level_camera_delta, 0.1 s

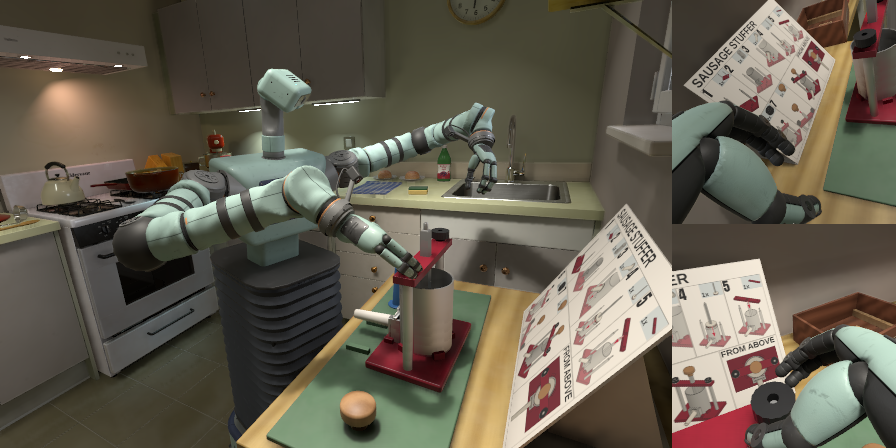R 98 223 535, 72 67 19, 25 0 -97, 45, tips 13 10 104, 17 68 105, 4 68 105. L 341 187 909, -33 94 -9, -27 0 96, 39, tips 13 -13 104, 18 -65 106, 4 -65 105. Base. Camera 448, -2 28 96, 100 6 0

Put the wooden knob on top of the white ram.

R495487495499498505512t500491500i500508500m500509500 L500500500500500500501t500500500i500499500m500499500 B500500500
